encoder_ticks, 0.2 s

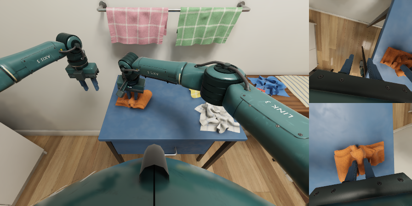R joints 81 -9 -94 51 -103 73 -110, 551 106 219, 18 9 -98, 13 99 11, 20. L joints 80 41 -81 68 -98 89 -153, 570 299 261, 0 -1 -100, 0 -100 1, 40. Torso joints 365. Base. Head 0 48. Camera 108 0 666, 67 0 -74, 0 -100 0
2965,1947,983,2625,881,2877,792,20,2957,2516,1129,2826,939,3064,304,40,365,0,0,2048,2047,2595

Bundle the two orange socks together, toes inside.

2976,1955,986,2644,884,2888,806,20,2957,2515,1129,2828,938,3064,311,32,365,0,0,2048,2047,2594
